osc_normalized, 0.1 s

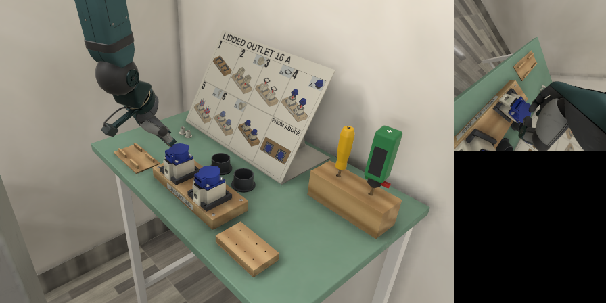R 326 -411 127, -28 -57 -77, 95 -4 -31, 4, tips 18 33 106, 18 61 107, 7 43 74. Base. Camera -430 -175 608, 76 -37 -54, -44 -90 1

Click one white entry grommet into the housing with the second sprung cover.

[0.036, -0.018, -0.002, 0.025, -0.043, -0.062, 0.88, -0.003, -0.016, 0.000, -0.001, 0.020, 0.001, 0.000, 0.000, 0.000, 0.000, 0.000, 0.000]
